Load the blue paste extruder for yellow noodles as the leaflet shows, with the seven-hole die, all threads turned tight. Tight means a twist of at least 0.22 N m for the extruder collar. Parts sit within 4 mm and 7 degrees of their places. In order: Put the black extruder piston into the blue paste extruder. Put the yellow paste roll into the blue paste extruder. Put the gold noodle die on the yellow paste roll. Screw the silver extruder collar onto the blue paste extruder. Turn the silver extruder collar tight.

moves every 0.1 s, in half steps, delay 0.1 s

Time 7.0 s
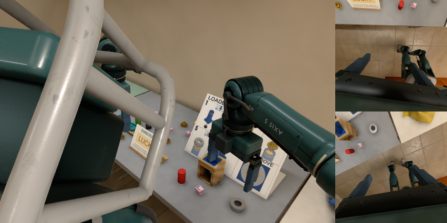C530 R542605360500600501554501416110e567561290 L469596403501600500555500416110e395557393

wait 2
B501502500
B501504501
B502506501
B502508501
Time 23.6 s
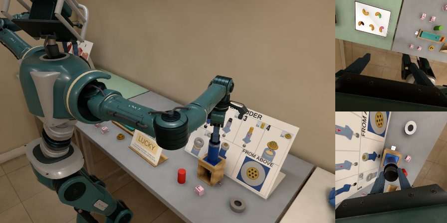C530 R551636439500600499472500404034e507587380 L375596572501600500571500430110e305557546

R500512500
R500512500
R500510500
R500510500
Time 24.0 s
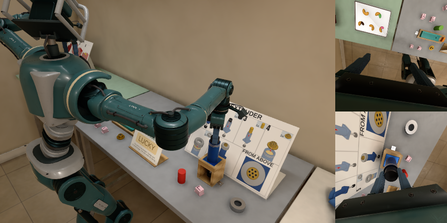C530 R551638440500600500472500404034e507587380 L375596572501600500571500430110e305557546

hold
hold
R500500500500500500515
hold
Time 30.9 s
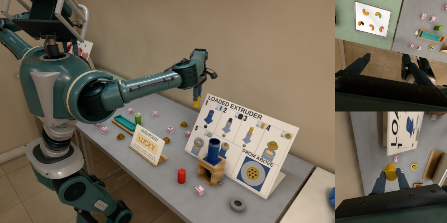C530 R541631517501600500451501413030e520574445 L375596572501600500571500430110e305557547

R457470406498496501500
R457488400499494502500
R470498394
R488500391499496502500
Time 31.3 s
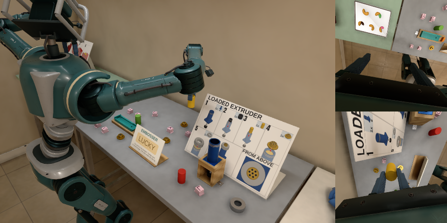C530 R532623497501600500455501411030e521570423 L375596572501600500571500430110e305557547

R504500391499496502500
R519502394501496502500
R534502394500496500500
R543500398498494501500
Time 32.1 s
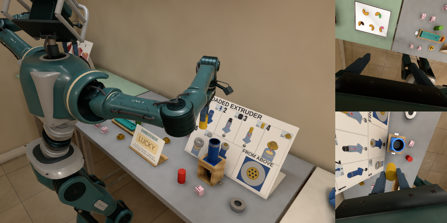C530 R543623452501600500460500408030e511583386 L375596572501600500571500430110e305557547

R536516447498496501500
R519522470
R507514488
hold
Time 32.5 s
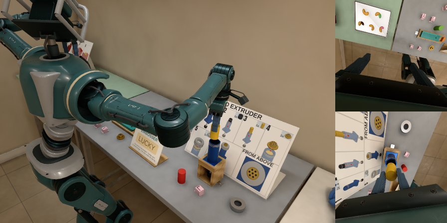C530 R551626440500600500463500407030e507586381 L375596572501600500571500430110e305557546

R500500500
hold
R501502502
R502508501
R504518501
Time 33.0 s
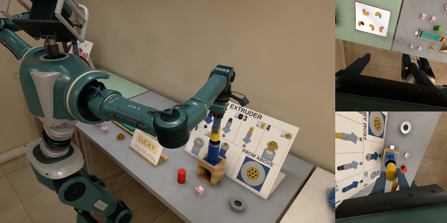C530 R551626439500600500463500407030e507586380 L375596572501600500571500430110e305557547

R504528501
R502534499
R500536500
R500536500
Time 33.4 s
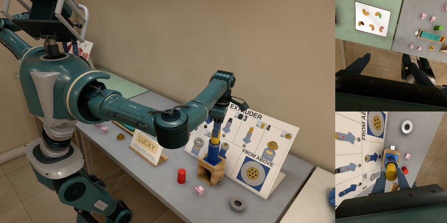C530 R552632439500600500463500407030e507587380 L375596572501600500571500430110e305557547

R500530500
R498524501
R498512501
hold
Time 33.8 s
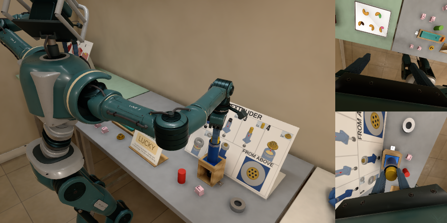C530 R552639439500600500463500407030e507588380 L375596572501600500571500430110e305557547

hold
R500500500502500499517
hold
hold
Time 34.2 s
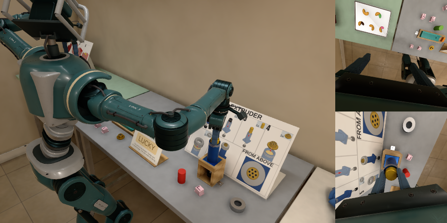C530 R551639439500600500463500407036e507588379 L375596572501600500571500430110e305557547

hold
R499492502500500500497
R497478505
R485474521500498500500
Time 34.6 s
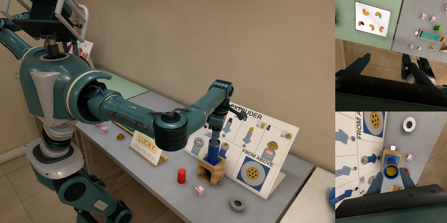C530 R551639440500600501463501407046e507588379 L375596572501600500571500430110e305557547

R466480544498496501500e511486518
R451488567e517480526
R442496579500498500500e521476532
R439502582500496500500
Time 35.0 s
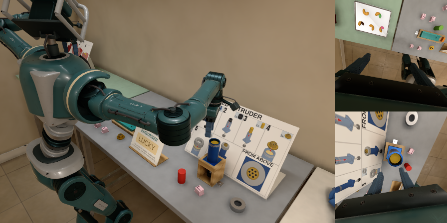C530 R545634449501600500465500407044e509585383 L375596572501600500571500430110e305557547

R437506583500496500500
R435512583501496502500
R437516583
R440522580502498499500
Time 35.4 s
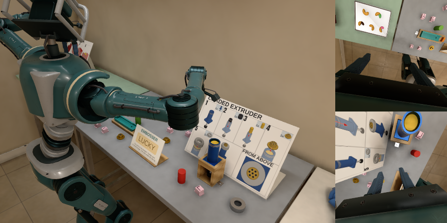C530 R531636467501600500467500406044e515580394 L375596572501600500571500430110e305557547

R440530578502496499500e523484572
R441538575
R445546574501496502500
R450556569501496502500
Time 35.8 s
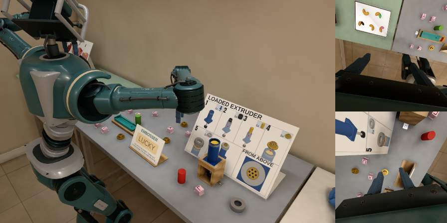C530 R518642485501600500469500405044e521577411 L375596572501600500571500430110e305557547

R454568562502496499500
R462580551502496499500
R471588541e502530564
R480592528502496499500
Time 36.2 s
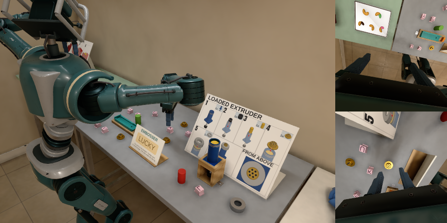C530 R508657499500600500472500404044e523582428 L375596572501600500571500430110e305557547

R488588518
R494572508500496500500
R499552502
R501530502
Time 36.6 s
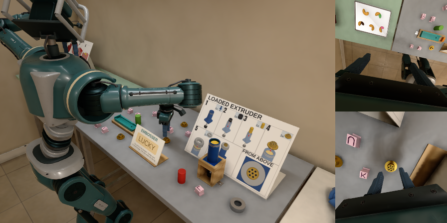C530 R504675503500600500474500403044e523590438 L375596572501600500571500430110e305557547

R500512500502500499500
hold
hold
hold
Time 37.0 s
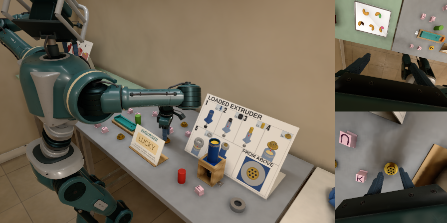C530 R504679503500600501475501403044e523592438 L375596572501600500571500430110e305557547

R502502499500500500494
R502508499
R502512499
R500510500
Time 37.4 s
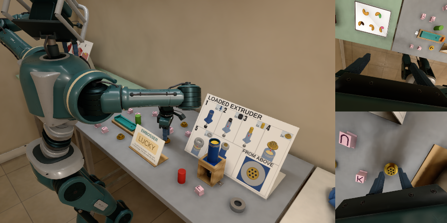C530 R504680503500600501475501403038e523592438 L375596572501600500571500430110e305557547

R502510499
R502512499
R502512499
R500512500
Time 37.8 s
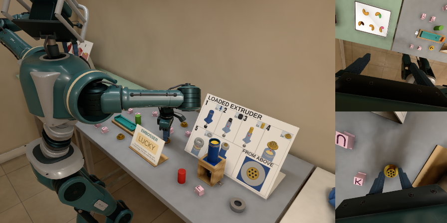C530 R505683503500600501475501403038e523594439 L375596572501600500571500430110e305557547

R500510500498500501500
R500506500
hold
hold
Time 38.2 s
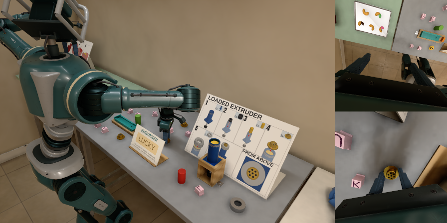C530 R505685503500600500475500403038e522595440 L375596572501600500571500430110e305557547

R500500500500500500484
hold
hold
hold
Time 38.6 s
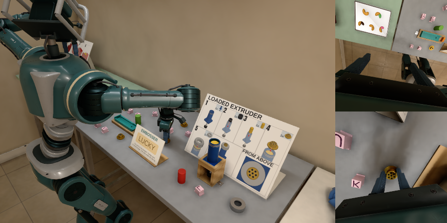C530 R505685503500600500475500403026e522595440 L375596572501600500571500430110e305557547

hold
R500500500500500500496
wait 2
R500484500
R502464499
R504438499e504462484
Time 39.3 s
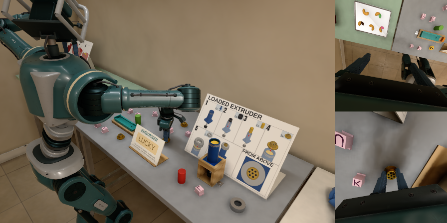C530 R505682503500600500475500403025e522594439 L375596572501600500571500430110e305557547

R505418495
R510404485500502500500
R517400477
R526402466
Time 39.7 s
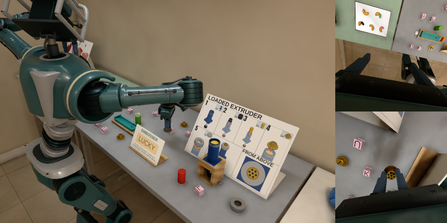C530 R507664501501600500474501403025e523585433 L375596572501600500571500430110e305557547

R534410456
R541420444
R547430436
R554440430500502500500e482490418
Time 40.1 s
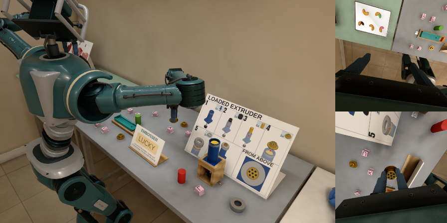C530 R514645490500600501474501403025e522578418 L375596572501600500571500430110e305557547

R556450423e478498417
R559462418e476506424
R563470417498502501500
R564478415
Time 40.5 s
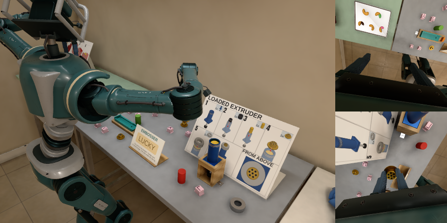C530 R527634473500600501473501404025e518578400 L375596572501600500571500430110e305557547

R564484415
R566490414
R564494415
R562500420
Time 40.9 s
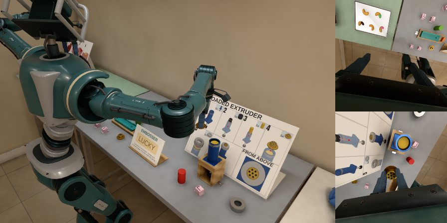C530 R541631453500600500473500404025e511583387 L375596572501600500571500430110e305557547

R553506428
R537514451499502498500
R520520474
R508516490
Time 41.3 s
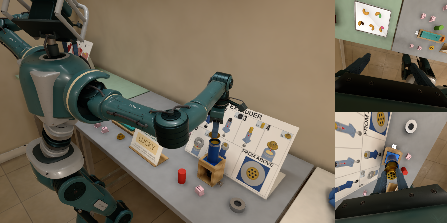C530 R551633440500600500472500404025e507586380 L375596572501600500571500430110e305557547

hold
hold
hold
R501502502
R499506502
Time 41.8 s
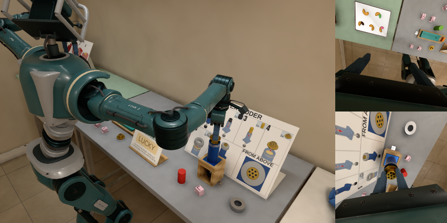C530 R551635439500600500472500404025e507587380 L375596572501600500571500430110e305557547

R499510502
R500510500
R500510500
R500512500
